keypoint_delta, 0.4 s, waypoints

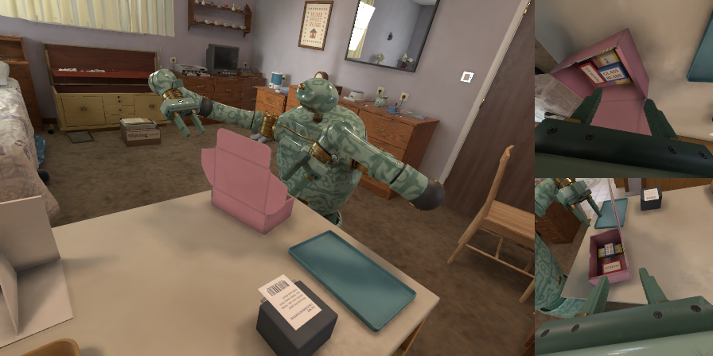R -205 310 903, 63 61 -48, -61 0 -79, 50. L 125 402 777, -54 84 -3, 25 13 -96, 69. Base. Camera 550, 6 45 89, 99 -13 0

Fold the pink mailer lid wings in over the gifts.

R501500499499500499499499499 L544492436439474556507478546 B500500500
